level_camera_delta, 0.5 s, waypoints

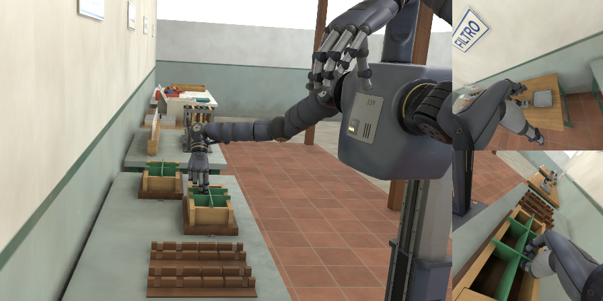R -52 506 1624, 4 100 -4, 6 -4 -100, 5, tips 15 35 124, 24 54 126, 6 55 125, -10 40 60, -21 38 56. L 183 44 742, 0 100 0, 83 0 55, 96, tips 15 12 123, 21 -106 124, 4 -106 125, -13 -107 122, -28 -104 102. Camera 1436, 1 21 98, 100 -6 0

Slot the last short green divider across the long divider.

R515430487502500501534t500485500i499520500m500518500r500500504l501500502 L500500500
